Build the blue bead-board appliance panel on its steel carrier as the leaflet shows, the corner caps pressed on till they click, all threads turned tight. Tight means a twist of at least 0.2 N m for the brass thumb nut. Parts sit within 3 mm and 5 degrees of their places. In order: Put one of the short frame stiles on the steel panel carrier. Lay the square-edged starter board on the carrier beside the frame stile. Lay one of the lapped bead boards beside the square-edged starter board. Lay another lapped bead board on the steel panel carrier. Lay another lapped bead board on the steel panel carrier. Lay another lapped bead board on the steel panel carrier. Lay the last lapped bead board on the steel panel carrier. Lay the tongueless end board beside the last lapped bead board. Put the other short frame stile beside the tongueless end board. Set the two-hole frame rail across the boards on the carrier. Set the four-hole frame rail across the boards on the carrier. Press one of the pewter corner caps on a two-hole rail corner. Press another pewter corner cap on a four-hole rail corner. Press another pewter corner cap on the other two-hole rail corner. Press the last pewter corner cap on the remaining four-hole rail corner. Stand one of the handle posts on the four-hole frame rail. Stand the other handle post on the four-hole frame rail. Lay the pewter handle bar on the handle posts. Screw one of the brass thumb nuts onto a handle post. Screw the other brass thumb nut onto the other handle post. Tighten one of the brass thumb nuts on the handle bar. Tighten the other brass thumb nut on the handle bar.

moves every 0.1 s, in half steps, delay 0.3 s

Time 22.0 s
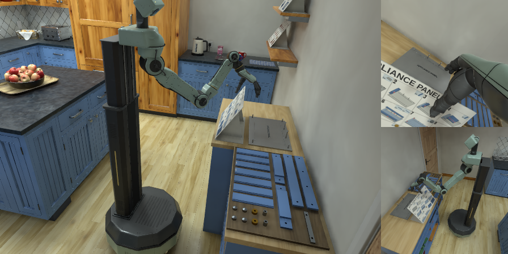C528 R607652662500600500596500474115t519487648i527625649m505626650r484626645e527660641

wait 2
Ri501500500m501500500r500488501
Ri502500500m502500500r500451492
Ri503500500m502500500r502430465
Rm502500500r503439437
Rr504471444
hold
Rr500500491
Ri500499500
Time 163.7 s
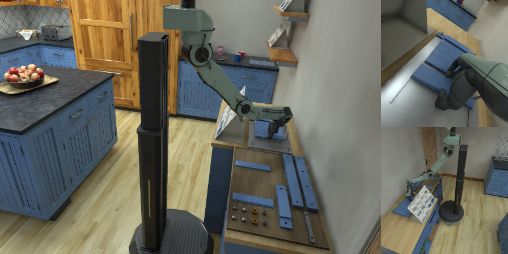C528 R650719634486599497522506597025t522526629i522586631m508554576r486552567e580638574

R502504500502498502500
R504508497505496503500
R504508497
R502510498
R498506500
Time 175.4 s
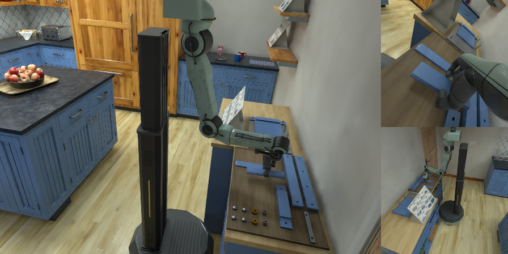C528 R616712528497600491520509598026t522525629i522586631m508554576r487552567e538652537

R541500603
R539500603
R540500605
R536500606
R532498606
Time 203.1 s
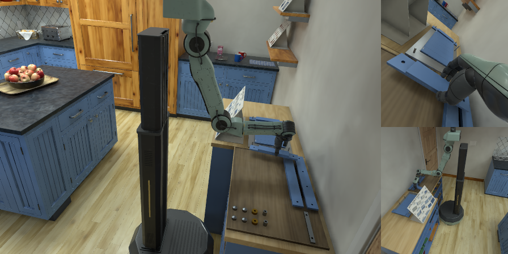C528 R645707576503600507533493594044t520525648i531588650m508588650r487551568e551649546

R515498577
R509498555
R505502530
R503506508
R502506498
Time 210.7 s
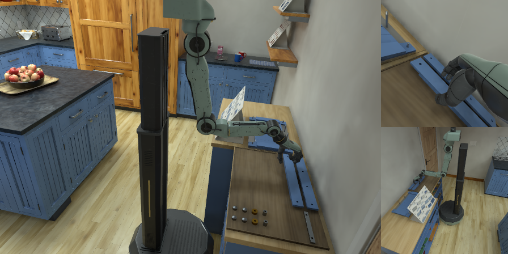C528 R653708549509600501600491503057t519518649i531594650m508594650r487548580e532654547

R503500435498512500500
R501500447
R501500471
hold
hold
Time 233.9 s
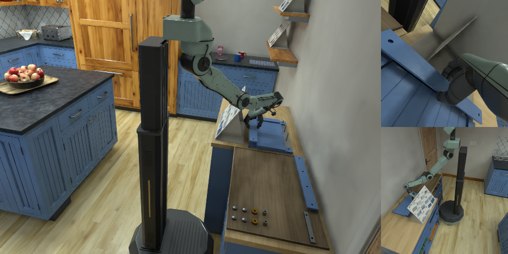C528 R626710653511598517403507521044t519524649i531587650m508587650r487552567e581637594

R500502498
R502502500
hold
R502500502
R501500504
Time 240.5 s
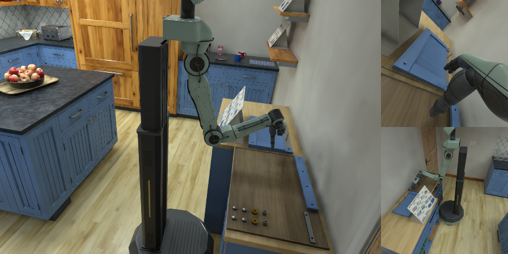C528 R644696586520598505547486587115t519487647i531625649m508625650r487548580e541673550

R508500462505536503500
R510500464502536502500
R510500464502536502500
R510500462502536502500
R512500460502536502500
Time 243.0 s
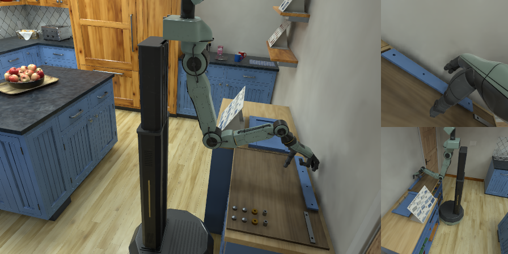C528 R659700527510599498597489480115t519487647i531625649m508625650r487548580e542673543

R500538500e500536500
R500544500e500542500
R500542500e500542500
R500530500e502534500
Re502518500
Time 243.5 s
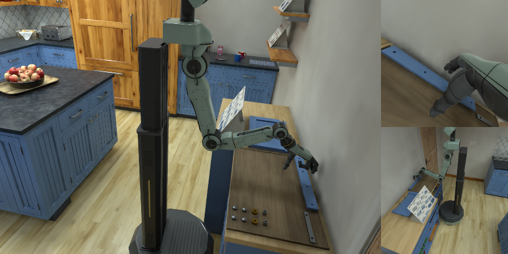C528 R659705527510599498597489480115t519487647i531625649m508625650r487548580e542677543

hold
R500500500
hold
hold
R508508499
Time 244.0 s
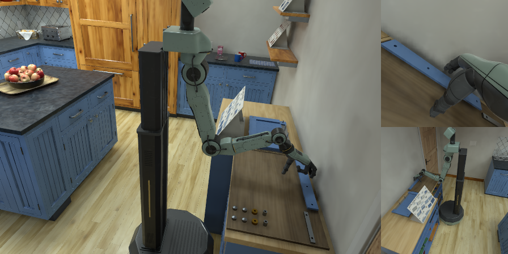C528 R659711527511599498597489480115t519487647i531625649m508625650r487548580e542684543

R514516500498500500500
R514518500
R510518498
R504518499
R500516500
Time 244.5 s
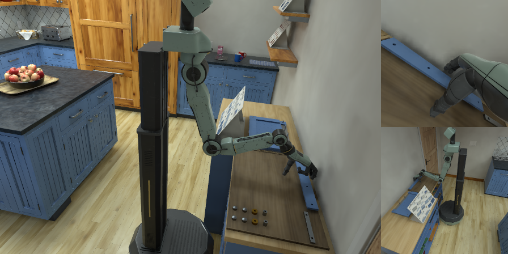C528 R661714527510599497597490480115t519487647i531625649m508625650r487548580e543684543

R498514500
R496510501
R490504502
R482500503
R477500506
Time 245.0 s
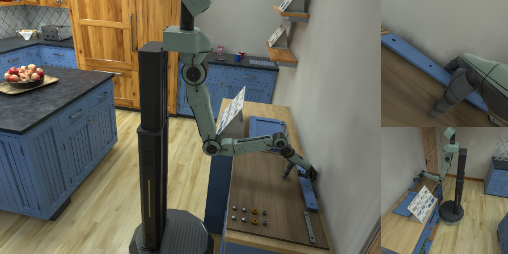C528 R662718527510599497597489480115t519487647i531625649m508626650r487548580e543684543

R477500506
R479500506
R478502504
R478502504
R478500504
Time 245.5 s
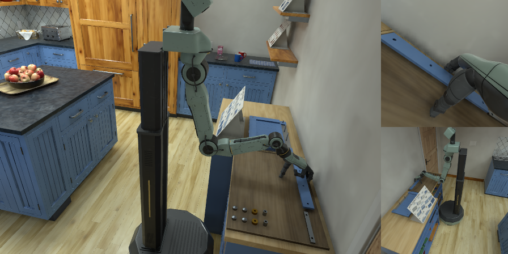C528 R657718528511599497597489480115t519487647i531626649m508626650r487548580e539685544

hold
Ri499499500
R512500498
R520500497
R516500497
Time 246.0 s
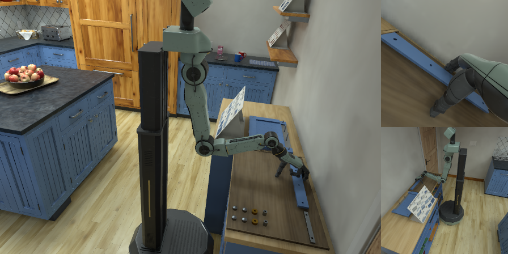C528 R652718528511599497597489480115t519487647i531626649m508626650r487548580e534686545

hold
Ri501500500
hold
R502500500t500502501i500495501m500498500
R506500499502500502500t500505501i500492501m500495500
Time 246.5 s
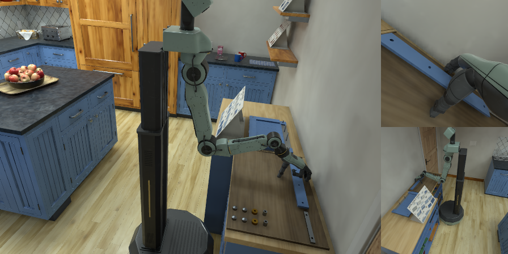C528 R655718528510599497597490480115t519487647i530625649m508626650r487548580e537686545

R512500498t500508501i500489501m500492500
R513500496502500502500t500511501i500489500m500490500
R513500496503500504500t500510501i500489500m500489500
R512498496503502504500i500490500m500489500
R512498498503502504500t500505499i500490500m500489500
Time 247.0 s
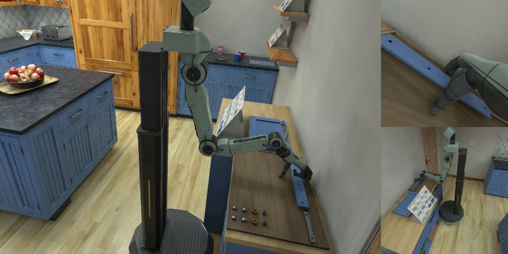C528 R657718528509600499597491480106t519492648i531615650m508619650r487548580e538685544

R510500498503500506500t500503498i500489500m500489500
R508498499503500506500t500506499i500489500m500489500
R508498499505500503500t500508500i500489500m500489500
R506500499505500503500t500510500i500489500m500489500
R506500497503500506500t500511500i500501500m500489500
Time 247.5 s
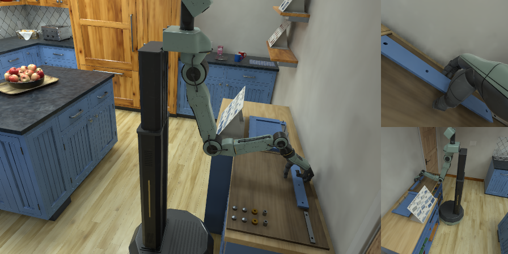C528 R660718527505600501598496479077t520503649i531598650m508602650r487548580e544684543

R506498497503502506500t500511500m500489500
R504498499505502505500t500511500m500495500
R502500500505500505500t500511500m501500500
R502498500505500505500t500504499i500496499m500497499
R502498500505500505500t501516497i499489499m500489497r500500497
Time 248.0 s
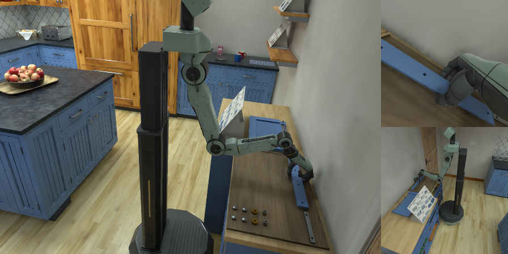C528 R661718527500600505598501478052t520518649i531593650m508586650r487548580e548682542

R502500498505502505500t502527493i499483497m499481493r500500496
R500500498505502505500t503532492i499485497m499480493
R500498500503500504500t503534491i499485497m499477492r500500497
R500498500500500502500r500500497
Rr500500497
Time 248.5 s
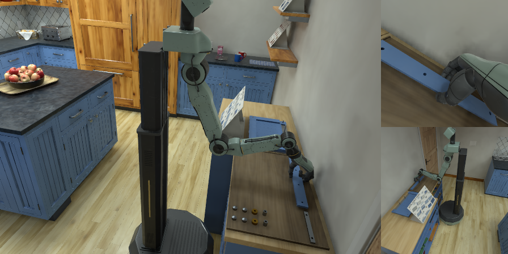C528 R661718527495599510597507478044t520523648i530586649m508586650r487549576e552681540

Rt502535490r500501497
Rr500501497
hold
Rr500501497
hold
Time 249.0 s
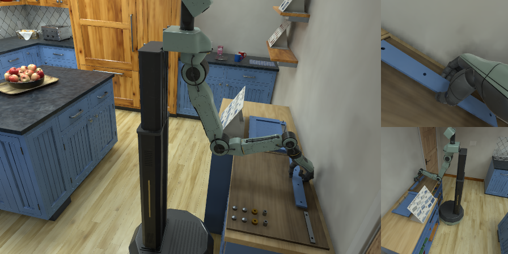C528 R661718527494599511597508478044t521522649i531585649m509585650r487549572e553680540

hold
R500496500r500501498
R500484500e502482500
R500470500e502468500
R500470500e502468500
R500482500e500482500
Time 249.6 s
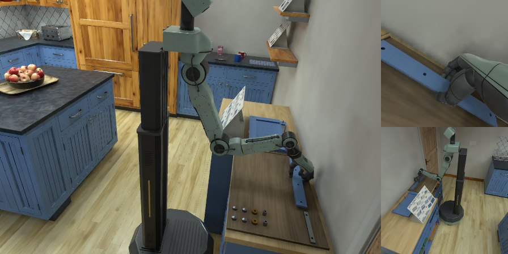C528 R661718527494599511597508478044t521523649i531586650m509585650r487551568e553680540

R500494500
hold
hold
hold
R501472506
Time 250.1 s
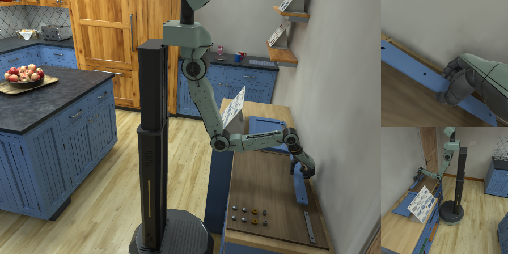C528 R661712527494599511597508478044t521523649i531586650m509585650r487551567e553674540

R503448518
R505442544
R508450572
R509462592
R511476602500498500500
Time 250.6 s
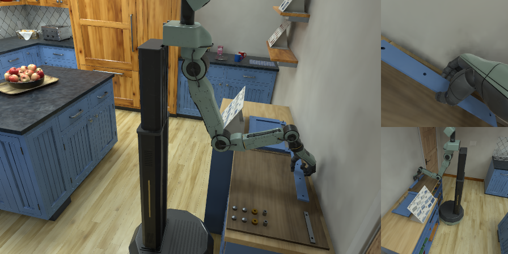C528 R662707528494599511597508477044t521523649i531586650m509585650r487551567e554674540

R511488606t501535490r500501500
R511494606500498498500
R511498604
R513498603502500498500
R515498605502498498500
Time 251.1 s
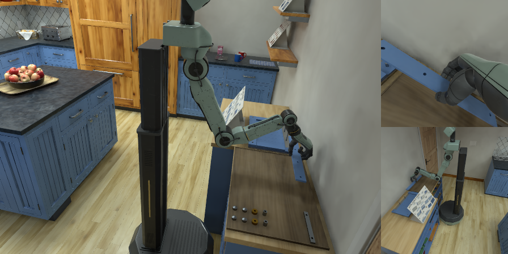C528 R665698553494599510597508478044t521523649i531586650m509585650r487551567e558673549

R515498605
R517498603499498496500
R519498602
R521498602
R523498604502498498500
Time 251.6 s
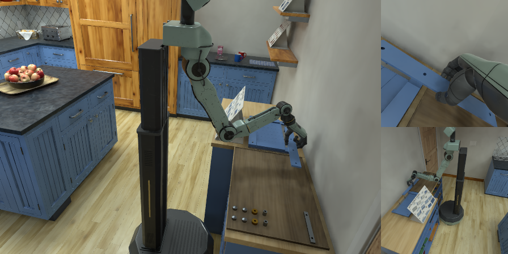C528 R669698582496599510598506479044t520523649i531586650m509585650r487552567e562670560

R525498601501498496500
R525498601
R525496601
R527496599
R526498595
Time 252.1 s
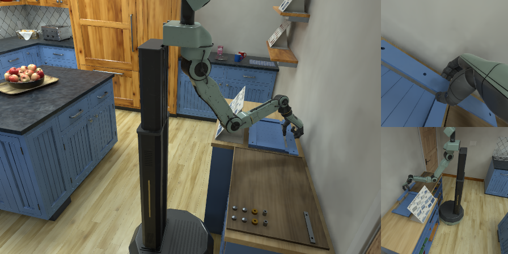C528 R676699614498600509598504480044t520523649i531586650m509585650r487552567e571660576

R525498589
R520496572
R514496550501500496500
R508502525
R503506506
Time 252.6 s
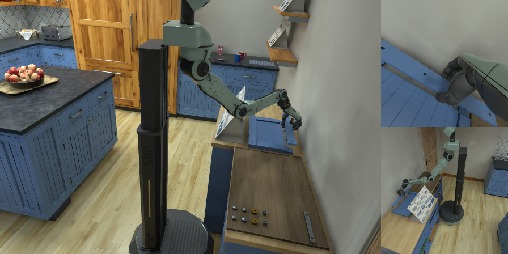C528 R682699638498600509598504480044t520523649i531586650m509585650r487552567e580647589

R502504498
R500504498500500500500
hold
hold
hold
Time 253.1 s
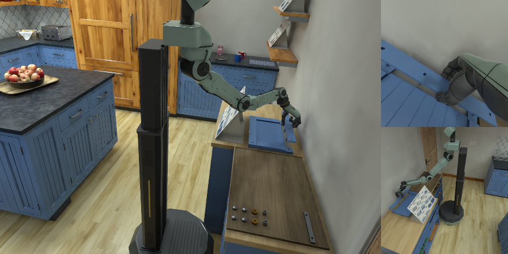C528 R684699645500600510598502481044t520523649i531586650m509585650r487552567e582641594

R500498498
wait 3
R500500500
R500504498498500500500
R500506498
R500506498
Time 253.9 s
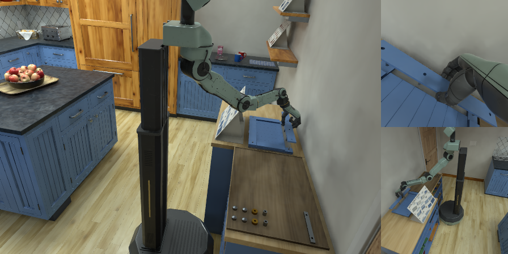C528 R684700645499600509598502481044t520523649i531586650m509585650r487552567e582641594

R500504498
hold
R502500500
R502502502
R498502502
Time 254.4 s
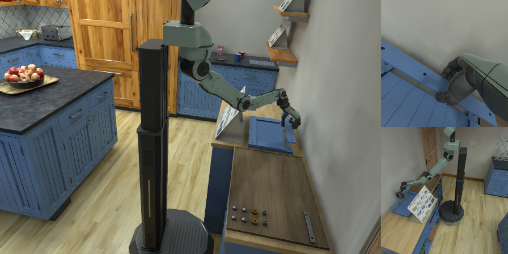C528 R684701645499600509598502481044t520523649i531586650m509585650r487552567e582641594

hold
R496498501t500534490
R496498499
R498500498
R500504498
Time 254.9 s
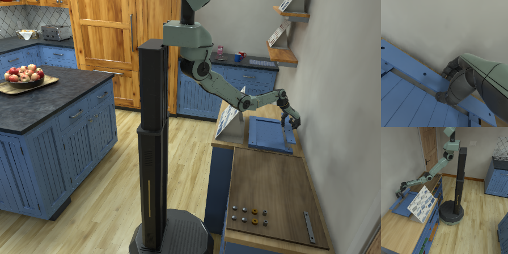C528 R684702645499600509598502481044t520523649i531586650m509585650r487552567e582641594

R502506498
R500508500
R500510500
R500510498
R500508498
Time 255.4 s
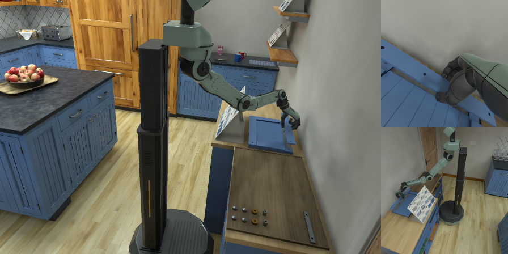C528 R684703645499600509598502480044t520523648i531586650m509585650r487552567e583641594

R500510498
R500514498
R500516498
R498520498
R500518500
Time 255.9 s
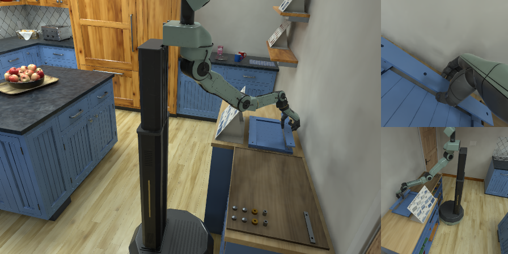C528 R684705645500600509598502481044t520522648i531585649m509585650r487552567e583640594

R500512498
R498510498
R500508498
R500510498
R500510498
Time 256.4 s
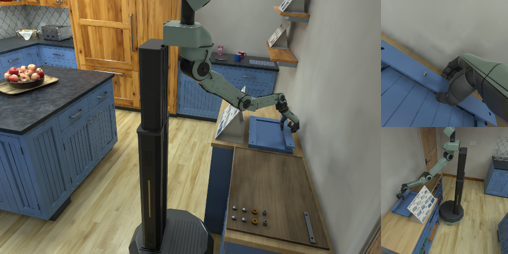C528 R684709645499600509598502480044t520522648i531585650m509585650r487552567e583639595

R500512498
R500512498
R502512498
R502512498
R502508498
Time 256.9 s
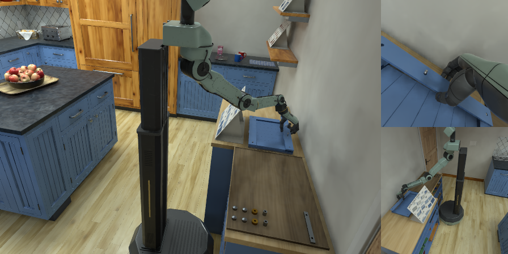C528 R684712645499600509598502480044t520522648i531585649m509585650r487552567e584638595

R500508498
R500510498
R500512498
R502510498
R500510498
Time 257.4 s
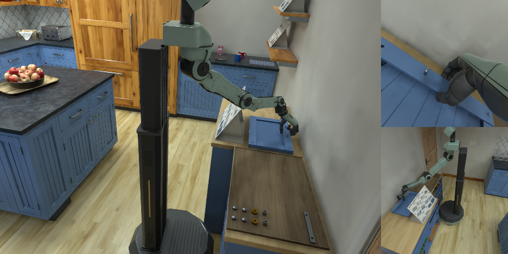C528 R685715645499600509598502480044t520522648i531585650m509585650r487552567e585637595

R500510498
hold
Rt502535491i499487497
hold
R500512498t501529494i499490498m498483494
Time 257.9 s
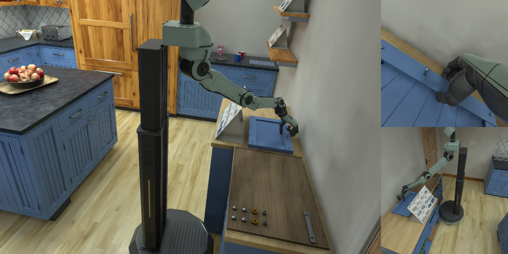C528 R685717645499600509598503480044t520522648i531585649m509584650r487552567e586634596

R500510498t500511498i500496499m499493498
Rt500499500i500501500m501500500
R500508498m501501500
Ri500501500
R498506498t499500500i500501500m500501500
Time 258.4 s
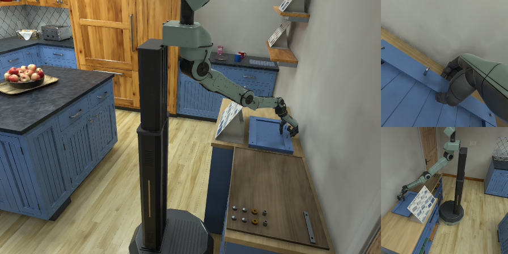C528 R685717645499600509598503481046t520521648i531586650m508585650r487552567e586634596

R498504500t499498500i500503500m500503500
Rt499495500i500506500m500508499r500499503
R500504500500500498500i500506500m499508499r500498506
Rr500499506
Rm499501500r500499507
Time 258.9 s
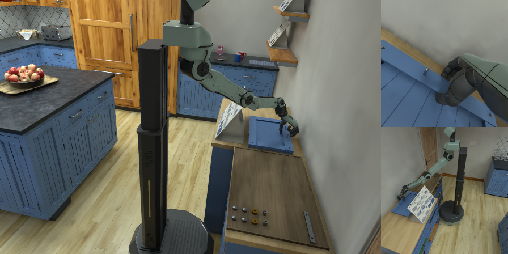C528 R685717645499600509598503481052t520519648i531590650m509589650r487552568e586635596

R498502498r500499506
R495486497r500498505
R495464495r500499503
R492450491t500502500r500499502
R487448482t500503500
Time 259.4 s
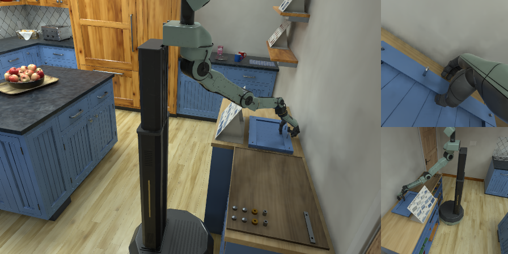C528 R685716645499600509598502480059t519515648i531594650m508594650r487549578e585637595

R482448475
R479456469
R475476462
R478492465
R487498482
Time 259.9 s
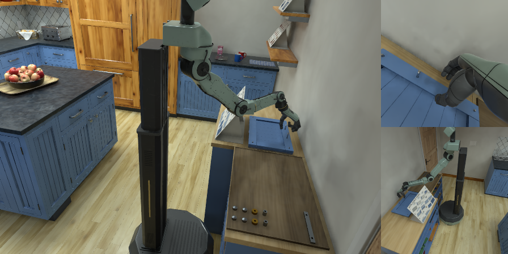C528 R681703640500600509598501480057t520517648i531594650m508594650r487548580e579647591

hold
hold
R502500502
hold
Ri500502501
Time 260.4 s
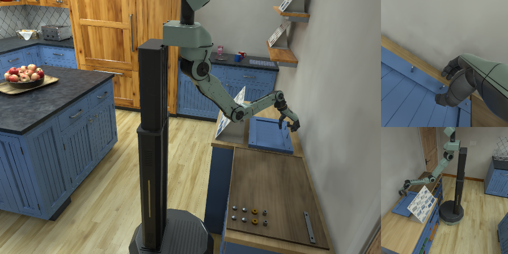C528 R677701635500600509598502480057t520518648i531594650m508594650r487548580e574654586

Rt500494501i498509502m499488495
Rt500483502i495519502m498473480
Rt500478501i492522500m499463458
Rt500476498i493518498m501473451
Ri493512496m502486466
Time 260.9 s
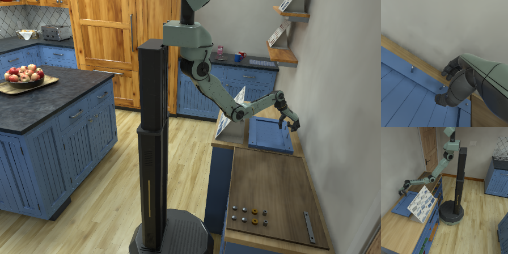C528 R678701635500600509598502481060t519515649i530600651m507587647r487548580e575653586

hold
Rm500498492
hold
R496500488500502500500t500502501i500499500m500500496
R490500463500506500500t500506501i500495500
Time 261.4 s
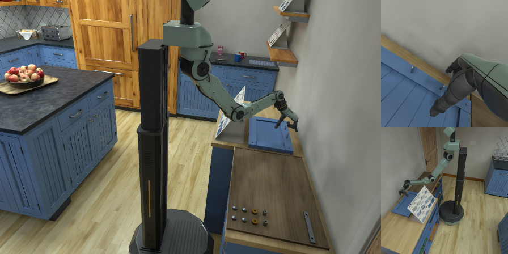C528 R678701635500600509598502481079t519488648i520620650m508552595r487548580e575653586

R481500436500512500500t500509501i500493500
R473502413500518500500t500511501i500495499
R471502401500522500500t500509500
R471502395498526502500t500506499i500496499
R469504396498528502500t500504498i500494499
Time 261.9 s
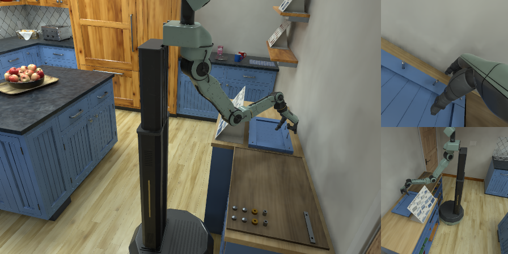C528 R675701625501600509597502474069t519493649i520611652m508552590r487548580e571658582

R469504396498528502500t500506500i500491496
R470502393498530500500t500509499i500490490
R470502393498532500500t500510496i501490486
R468502394498534502500t501511488i502491484
R470502393498536502500t502511483i502491490
